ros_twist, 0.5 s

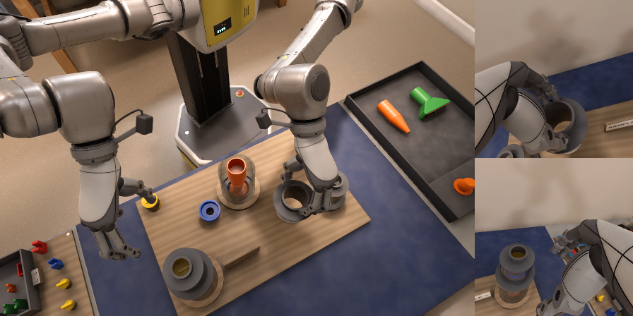R 553 -591 1105, 24 16 -96, 54 -84 0, 81, tips 11 3 134, 25 100 135, 7 100 135, -11 43 72. L 691 -322 1024, -3 -31 -95, -100 9 0, 51, tips 13 -17 134, 26 -84 136, 7 -84 135, -11 -47 60. Camera 787 -549 1626, -36 29 -88, 67 74 -3

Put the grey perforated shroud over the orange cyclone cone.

right_twist: {linear: {x: 0.000, y: 0.000, z: 0.000}, angular: {x: 0.00, y: 0.00, z: 0.00}}
right_gripper: {position: 0.081}
right_thumb: {thumb_x: 0.000, thumb_y: 0.000, thumb_z: 0.000}
right_index: {index_x: 0.000, index_y: 0.000, index_z: 0.000}
right_middle: {middle_x: 0.000, middle_y: 0.000, middle_z: 0.000}
right_ring: {ring_x: 0.000, ring_y: 0.000, ring_z: 0.000}
left_twist: {linear: {x: -0.181, y: -0.031, z: 0.129}, angular: {x: 0.01, y: 0.00, z: -0.04}}
left_gripper: {position: 0.036}
left_thumb: {thumb_x: 0.000, thumb_y: 0.000, thumb_z: 0.000}
left_index: {index_x: 0.000, index_y: 0.000, index_z: 0.000}
left_middle: {middle_x: 0.000, middle_y: 0.000, middle_z: 0.000}
left_ring: {ring_x: 0.000, ring_y: 0.000, ring_z: 0.000}
